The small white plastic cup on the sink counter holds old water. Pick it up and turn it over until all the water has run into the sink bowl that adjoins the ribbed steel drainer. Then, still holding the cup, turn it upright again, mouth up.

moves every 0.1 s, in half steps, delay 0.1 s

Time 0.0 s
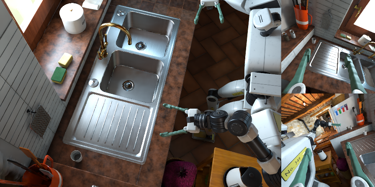C565 R604769486487507401405527514124e652817600 L537779347415550518512485598124e653764286

hold
R500504500 L500506500
R498516500e500512504 L498516500e510496504
R498530500500500498500e498526508 L498530500500500498500e516498506
R498540502e494540510 L498542502e520506510
R498546502e496546508 L500546500e526512511
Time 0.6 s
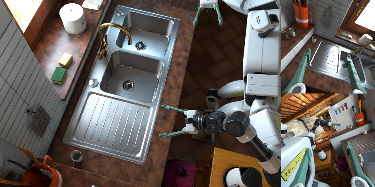C565 R604773486487507401405528514124e653820600 L537784347416551518512485598124e655763287

R500552500e500548508 L500552500e526516511
R502544498e498544506 L500546500e520520510
R502540500e496542506 L502540500e514522508
R500536500e494540504 L502534500e514524508
R500536500e494540504 L500536500e512524508
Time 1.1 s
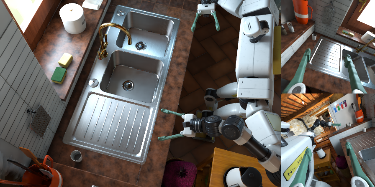C565 R604786486487507401405528514124e652832602 L537797347416551518512485598124e660768289

R500536500e494538504 L500536500e510526508
R500538500e496538504 L500538500e510526508
R500540500e498540504 L500538498e510528508
R500540500e498540504 L500540500e510528508
R500538500e498540504 L500538500e510528508
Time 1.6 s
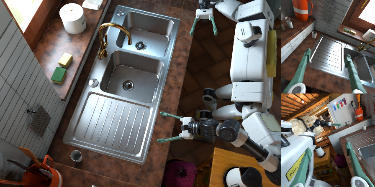C565 R604795486487507401405528514124e651843603 L537806347416551518512485598124e663775291

R500540500e498540504 L500538500e510528508
R500542500e500542504 L502542500e510530508
R502540500e498540504 L502542500e510530508
R502538500e496540504 L500538500500500502500e510528508
R500534500500500502500e494536504 L500532500e510526510
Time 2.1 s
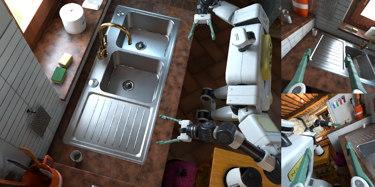C565 R604807486487507401405528514124e650853604 L537818347416550518512485598124e665782293

R500522498e492526504 L500522500e510518510
R502510498 Le508506506
R502502500
hold
hold
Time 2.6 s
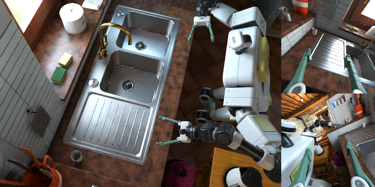C565 R604811486487507401405527514124e649859605 L537821347415550518512485598124e667786295

L500502500
hold
L478510496500498500500
L450520491498496500496
L426530486498494498500
L410534482498494500493
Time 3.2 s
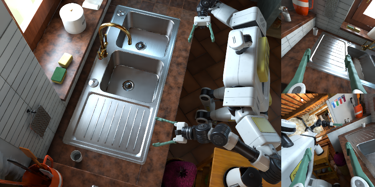C565 R604811486487507401405527515124e649859605 L530824346415550516510486598121e662786294

L404536482496492500500
L404536482496492500497
L402536482496492500500
L402538480496490500497e394582496
L412536482496490500500e398604502
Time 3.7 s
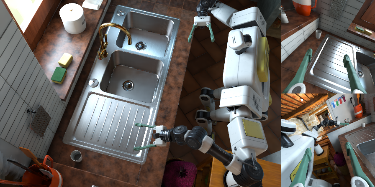C565 R604811486487507401405527515124e649859605 L504833341415552509504489599112e634795291

L422530484498492502500e408612508
L428528485498492502497e415612524
L420530482496490500500e407606536
L408536482494488500496
R498502500 L400538484494488500500
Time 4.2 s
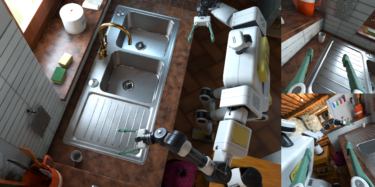C565 R604811486487507401405527515124e649859605 L485841337415552503497490599108e609823295

L402542482494486500495
L404540480494486500500
L406538478494486500494
L410538478494484500500
L416538478494482502496
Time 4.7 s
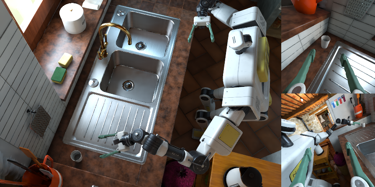C565 R604811486487507401405527515124e649859605 L460853332416554491486495599093e588838310

L428532481492484502500
L446524483492486502500
L470512489496490502500
hold
hold
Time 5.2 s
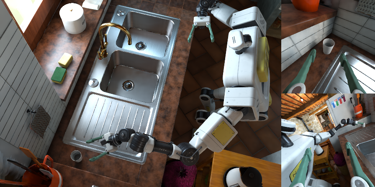C565 R604811486487507401405527514124e649859605 L443861328418554478474500597089e577842322

hold
hold
hold
L478514494
L458528487
L440540483
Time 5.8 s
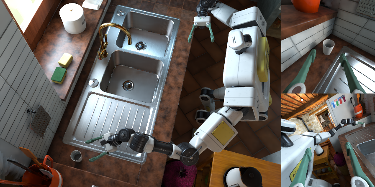C565 R604811486487507401405527514124e649859605 L442862327418553478474500597089e576842323

L434544481
L436540483
L446534485
L458526487
L468518489
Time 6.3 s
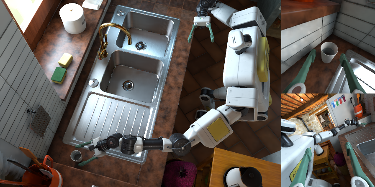C565 R604811486487507401405527515124e649859605 L426872323418553478474500597089e566839336

L482508494
hold
hold
L500500498500500500460
L500502500500500500460
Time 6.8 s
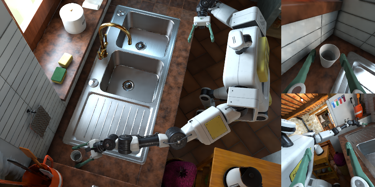C565 R604811486487507401405527514124e649859605 L422875322418553478474500596089e562837342

L500500502500500500460
hold
hold
hold
L500498500
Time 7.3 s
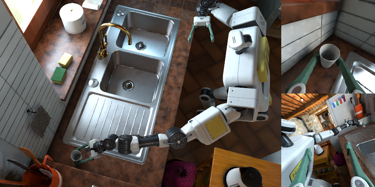C565 R604811486487507401405527514124e649859605 L422875322418553478474500597050e562837342

L502480502
L504460504
L508446512
L514442522
L517448526
